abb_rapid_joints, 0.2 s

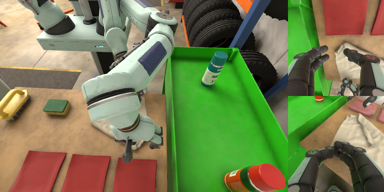R joints -90 83 -43 97 140 11 -7, 497 367 829, 60 38 -70, 53 -85 0, 0, tips 0 -3 173, 15 4 177, -15 3 176. L joints 38 79 87 61 127 -137 -17, 714 406 879, -7 15 -99, 4 -99 -16, 45, tips 0 34 176, 15 -33 178, -15 -33 178. Torso joints 491. Camera 872 433 1345, -60 -6 -80, -8 100 -2
T_ROB_R: MoveAbsJ [-90.0,82.9,-43.0,96.7,139.6,11.2,-6.5], vmax, fine, tool0;
T_ROB_R: g_MoveTo 0.0;
T_ROB_R: Set_thumb [0.0,-2.7,173.3];
T_ROB_R: Set_index [15.2,3.5,176.5];
T_ROB_R: Set_middle [-15.2,2.8,175.8];
T_ROB_L: MoveAbsJ [38.0,79.3,87.5,60.8,126.7,-137.3,-16.8], vmax, fine, tool0;
T_ROB_L: g_MoveTo 44.7;
T_ROB_L: Set_thumb [0.0,34.4,176.1];
T_ROB_L: Set_index [15.2,-33.0,178.0];
T_ROB_L: Set_middle [-15.2,-32.5,178.1];
Set_torso [491.4];

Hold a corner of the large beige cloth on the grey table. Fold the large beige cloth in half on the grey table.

T_ROB_R: MoveAbsJ [-89.7,82.7,-42.4,96.6,139.3,10.8,-6.4], vmax, fine, tool0;
T_ROB_R: Set_thumb [0.0,17.5,160.7];
T_ROB_R: Set_index [15.2,-14.6,166.9];
T_ROB_R: Set_middle [-15.2,-14.3,167.3];
T_ROB_L: MoveAbsJ [39.2,79.3,87.3,62.5,126.8,-137.0,-16.4], vmax, fine, tool0;
T_ROB_L: Set_index [15.2,-33.1,178.0];
T_ROB_L: Set_middle [-15.2,-32.5,177.9];
